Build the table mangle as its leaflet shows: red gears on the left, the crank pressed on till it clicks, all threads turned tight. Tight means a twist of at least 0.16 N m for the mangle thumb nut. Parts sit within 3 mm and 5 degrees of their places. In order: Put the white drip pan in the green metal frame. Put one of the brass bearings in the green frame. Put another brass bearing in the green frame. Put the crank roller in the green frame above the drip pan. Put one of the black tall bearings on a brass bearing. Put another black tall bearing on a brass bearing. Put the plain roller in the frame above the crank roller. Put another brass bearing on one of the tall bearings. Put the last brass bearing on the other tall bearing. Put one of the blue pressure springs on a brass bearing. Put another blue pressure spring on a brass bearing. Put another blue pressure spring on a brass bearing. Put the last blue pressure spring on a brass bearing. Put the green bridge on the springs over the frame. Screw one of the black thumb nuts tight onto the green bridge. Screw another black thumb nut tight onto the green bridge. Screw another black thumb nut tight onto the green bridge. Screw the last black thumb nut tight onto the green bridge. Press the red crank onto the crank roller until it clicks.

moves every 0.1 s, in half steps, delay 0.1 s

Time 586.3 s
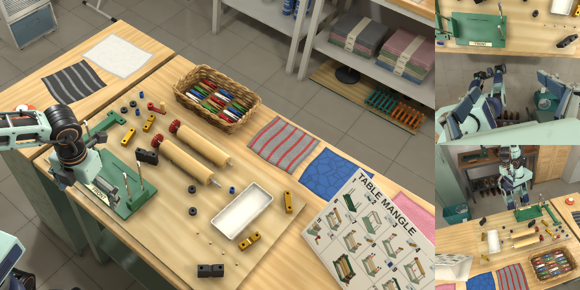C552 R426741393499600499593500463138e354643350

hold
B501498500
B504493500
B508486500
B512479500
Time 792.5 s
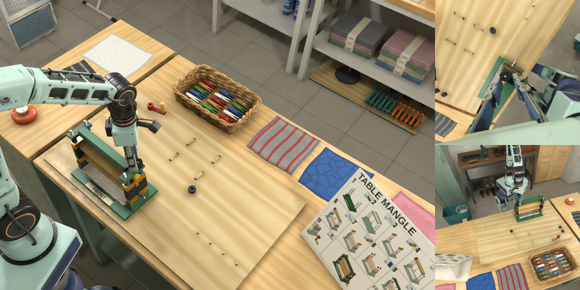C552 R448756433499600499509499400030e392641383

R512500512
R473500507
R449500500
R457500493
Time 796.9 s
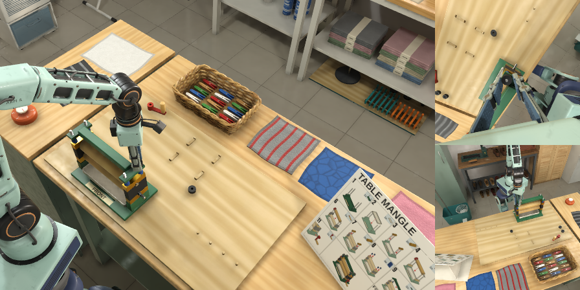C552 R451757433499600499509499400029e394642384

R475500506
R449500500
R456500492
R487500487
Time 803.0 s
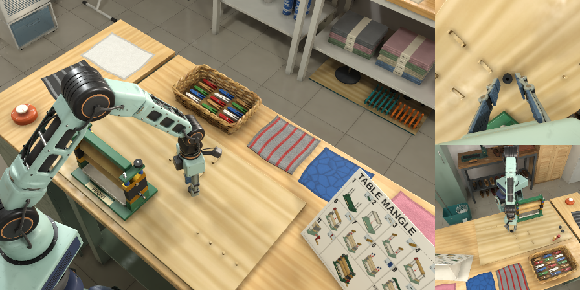C552 R487804441499600499539500408043e438668412

R502508501
hold
hold
R498500499500498500477
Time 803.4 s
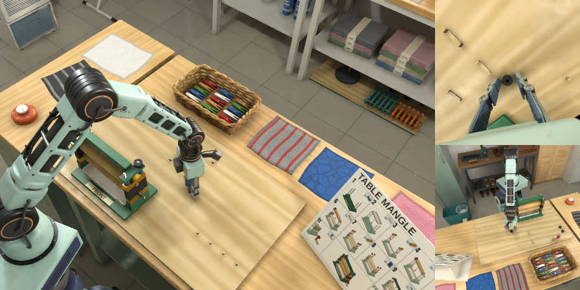C552 R488806441499600499539500408043e439668412

hold
R500500500
hold
hold
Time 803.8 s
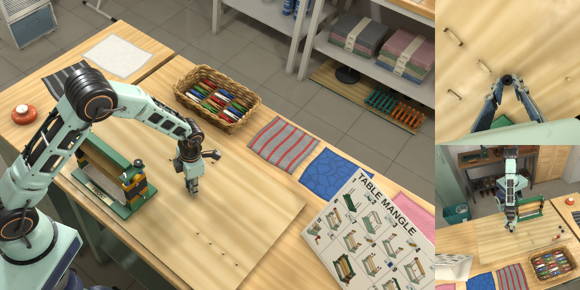C552 R488806441499600499540500408025e439668412

hold
R500500500500502500493
R500500500500502500504
hold
hold
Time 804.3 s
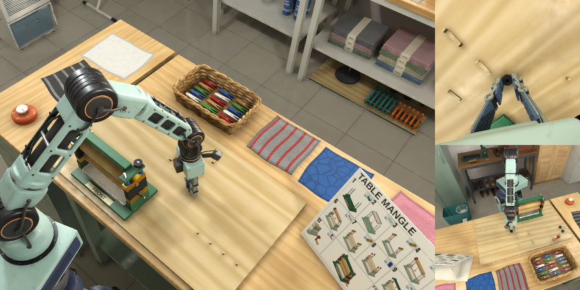C552 R488806441499600499539500408024e439668412

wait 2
R500480500
R498456499
R492428502500498500500
R481410505
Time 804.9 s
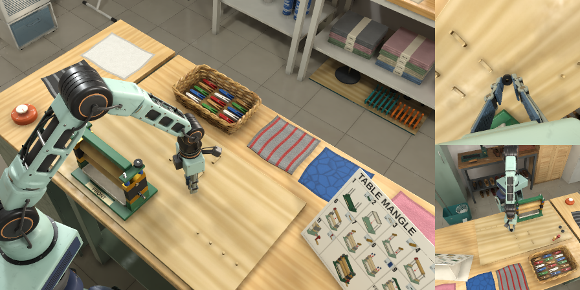C552 R487799441499600499539500408024e436666411

R464402509497496501500
R449404511499494502500
R436414517499494502500
R426424519499492502500
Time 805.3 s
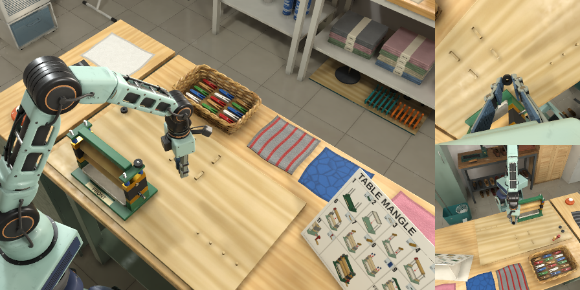C552 R477776444500600499543499410024e420652404

R417432522499490502500
R411440524499490502500
R406446525499490502500
R406452525501490503500
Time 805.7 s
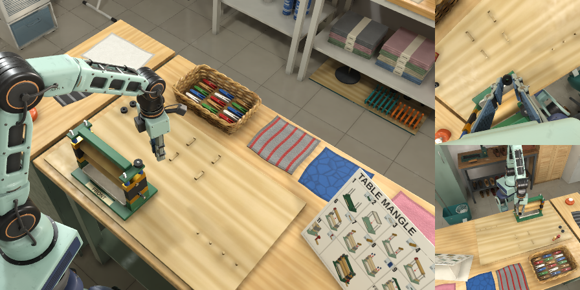C552 R460764448500600499549499413024e408647398

R402456527501490503500
R402460527499490502500
R399466528499488502500
R396468529502488501500
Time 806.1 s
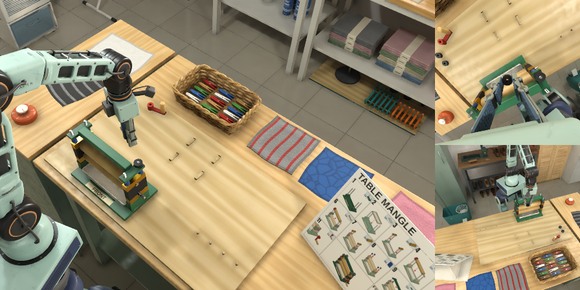C552 R436753455500600498557499418024e394642389

R396472526501488503500
R396476529501488503500
R402484527499490502500
R406488525499490502500
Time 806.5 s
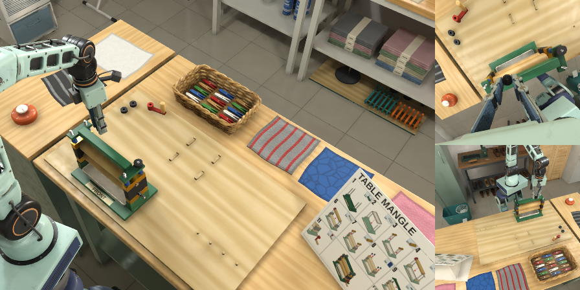C552 R416748460500600499563499422024e389641385

R421494523501492503500
R438502519501494503500
R460508513502496501500
R475510506502496501500
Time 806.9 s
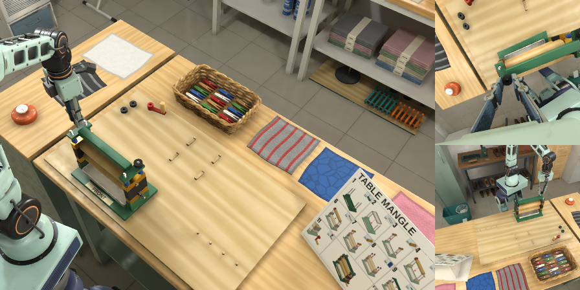C552 R401748464499600498567499426024e387641385

R490508501
hold
hold
hold
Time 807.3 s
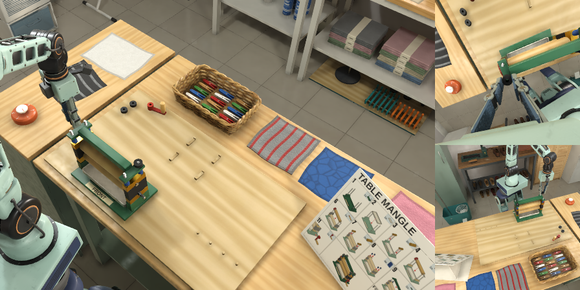C552 R399749464499600499568500427024e387641386

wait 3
R498500499
R496502495
R492506493
R492506493
R494506494
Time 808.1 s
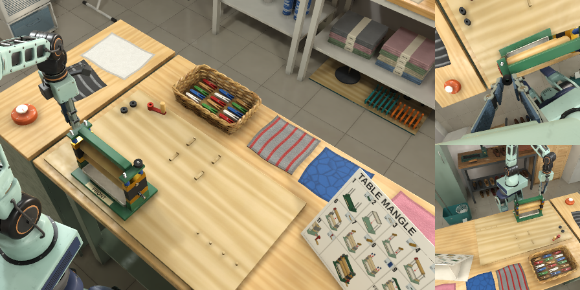C552 R398750463499600499568500427024e386641385

R495504492
R493504491
R492506493
R494506494
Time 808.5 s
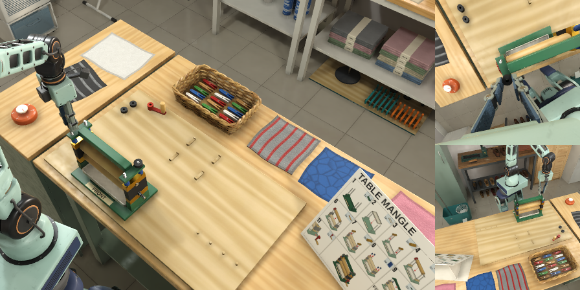C552 R396751461499600499568500427024e386641384

R494506494497500501500
R496508495
R497510498
R498510499
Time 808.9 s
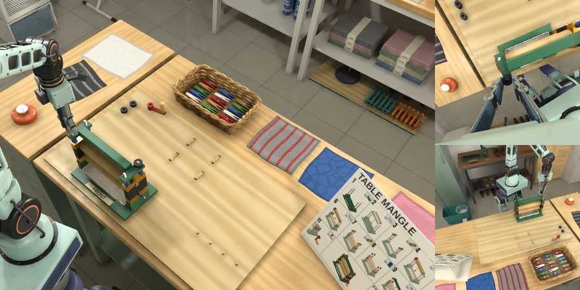C552 R395752461499600498568499427024e386641384

R501510498
R500510500
R500512500
R500512500
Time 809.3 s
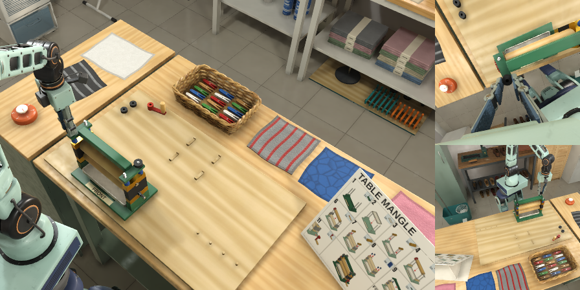C552 R395754460499600498568499427024e386641385

R500510500
R500508500
hold
hold
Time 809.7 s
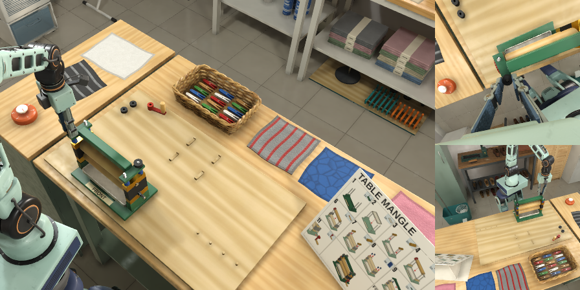C552 R395756460499600498568499427024e387641386

R500504500500536500500
R500504500500574500500
R500504500500588500500
R500504500500584500510
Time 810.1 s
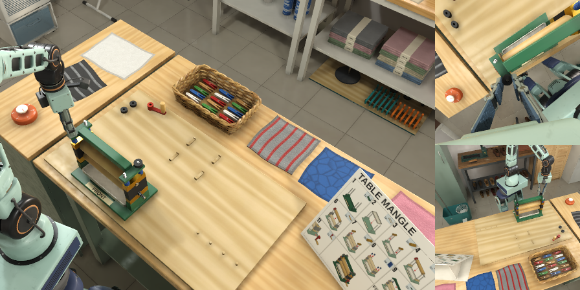C552 R395756461499600498547499412024e387641386

R502502501500552500504
R501500498500520500500
R490496494
R481496489
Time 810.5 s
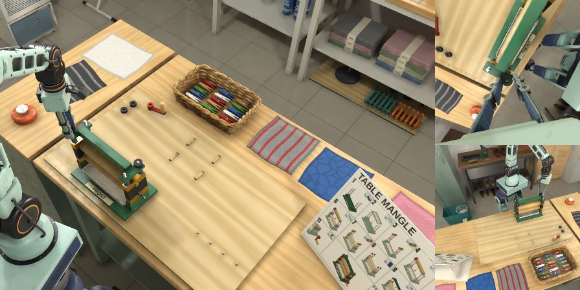C552 R395757461499600498509498400028e387641386

R509500493
R542500497
R541500506
R515502509
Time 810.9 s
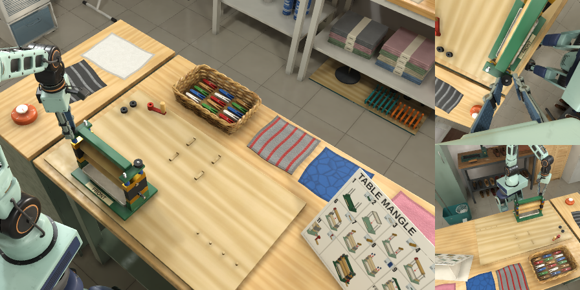C552 R398756461498600499509499400029e387641386

R472500509
R446498500
R460498492
R489498487
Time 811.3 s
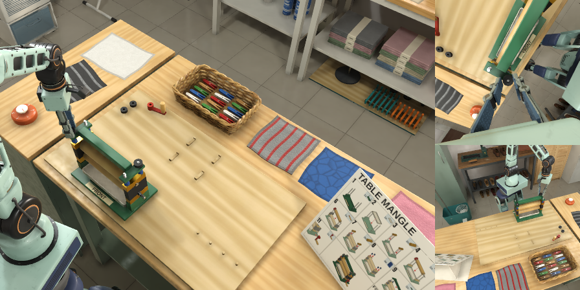C552 R394756461499600498509498400029e387641387

R528500491
R554502500
R544502505
R514500511
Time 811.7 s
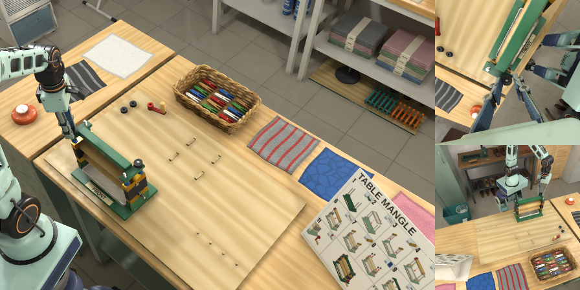C552 R397756460498600499509499400029e387641386

R473500507
R449500500
R458498491
R489500487
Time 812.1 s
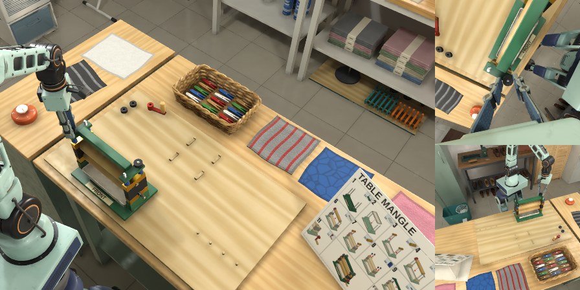C552 R394756461499600498509498400029e387641387

R529502490
R554502500
R544502505
R513500510
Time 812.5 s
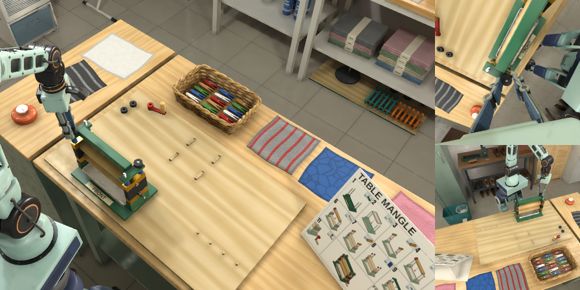C552 R398756461498600499509499400029e387641387

R473500507
R449500500
R458498491
R489500487
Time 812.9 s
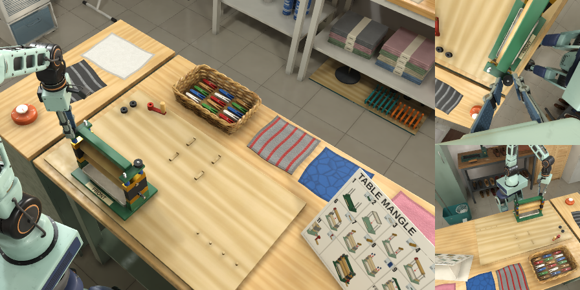C552 R394756461499600498509498400029e387641387

R530500490
R552502499
R544502505
R514502511
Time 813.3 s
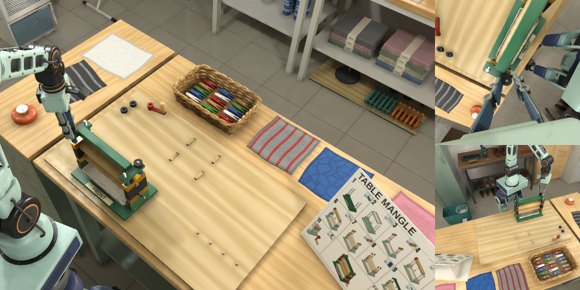C552 R398756461498600499509499400029e387641386

R474500508
R449500500
R458498491
R487498487
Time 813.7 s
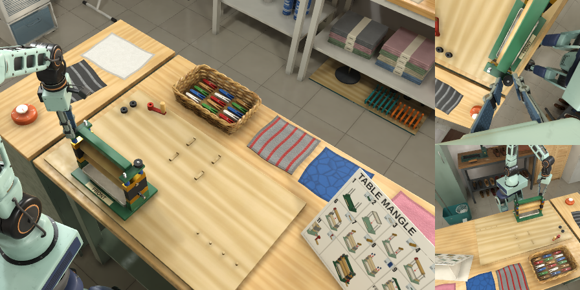C552 R394757461499600498509498400029e387641387

R527500490
R552502499
R544502505
R513502510
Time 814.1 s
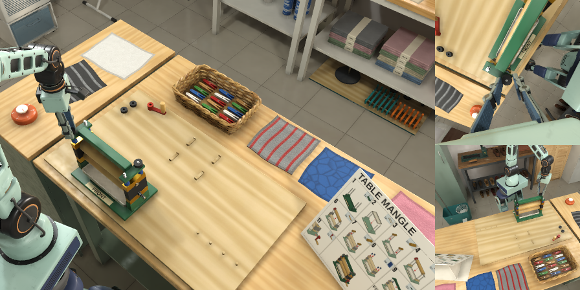C552 R398756461498600499509499400029e387641387

R474500508
R449498500
R458498491
R489500487
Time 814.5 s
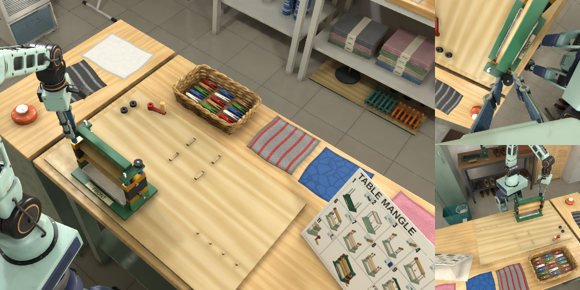C552 R393756461499600498509498400029e386641386

R528502491
R554502500
R544502505
R513500510
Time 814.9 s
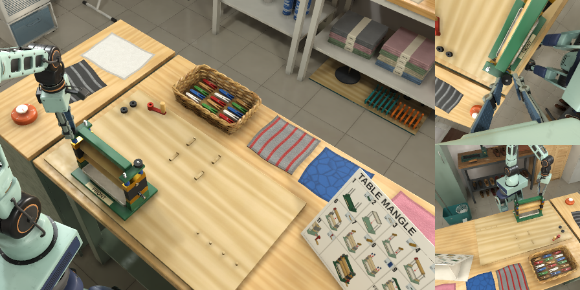C552 R397757460499600499509499400029e387641386

R474500508
R449500500
R458500491
R487498487
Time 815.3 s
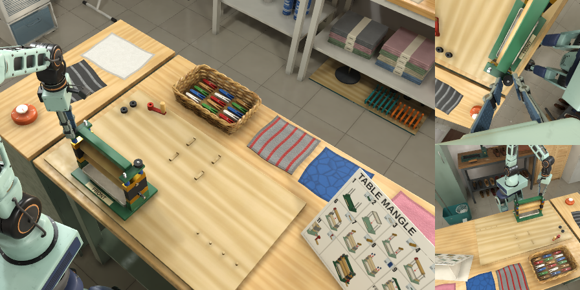C552 R393757461499600498509498400029e386641386

R528500491
R554500500
R544502505
R515502509
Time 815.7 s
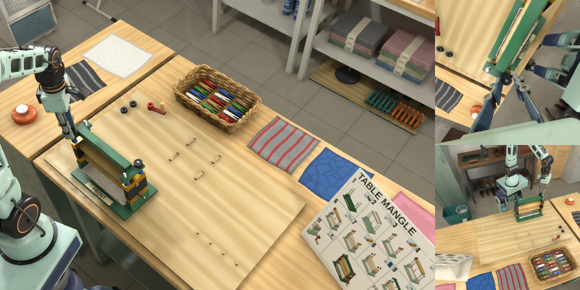C552 R397757460498600499509499400030e387641386

R474500508
R448498501
R458498491
R482498487
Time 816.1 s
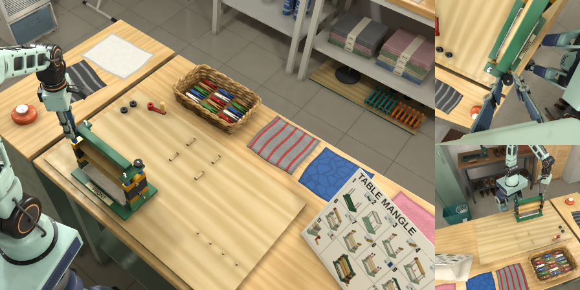C552 R393757461499600498509498400029e386641386

R499500490
hold
hold
R530502497
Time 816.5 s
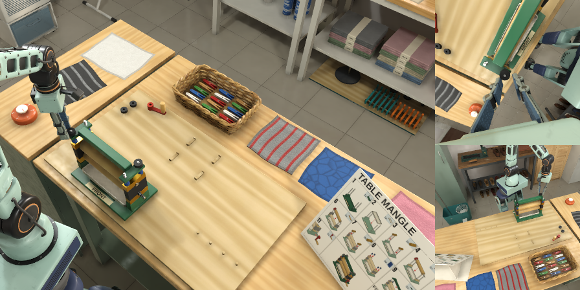C552 R392756460499600499509499400029e386641385

R554502500
R546502504
R515502509
R475502506
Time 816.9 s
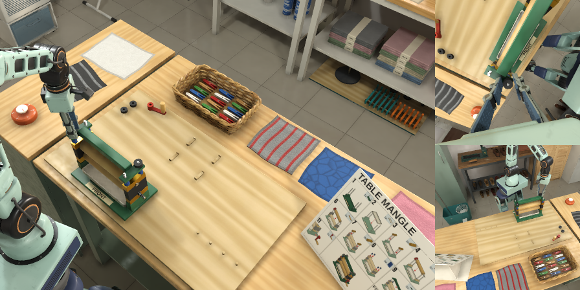C552 R399757461498600499509499400029e387641386

R449500500
R460498490
R490500485
R529500490
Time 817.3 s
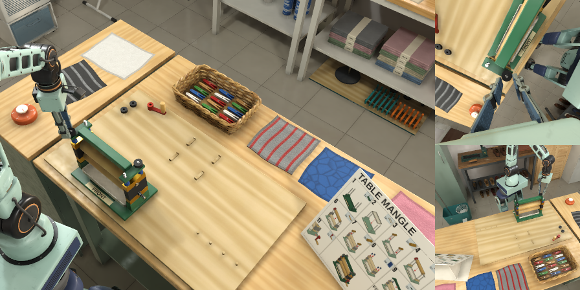C552 R392757460499600498509498400029e386641386

R555502498497502501500
R545502503
R514502508
R473500507
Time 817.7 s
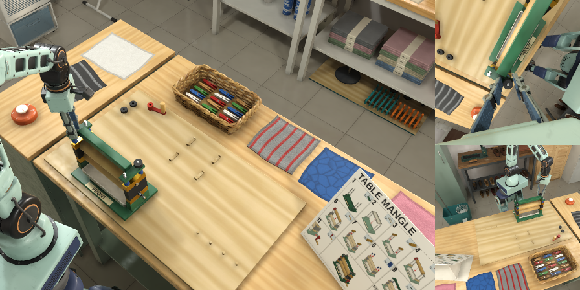C552 R399757461498600498508498400029e387641387

R449500500
R461500491
R490500485
R531500491
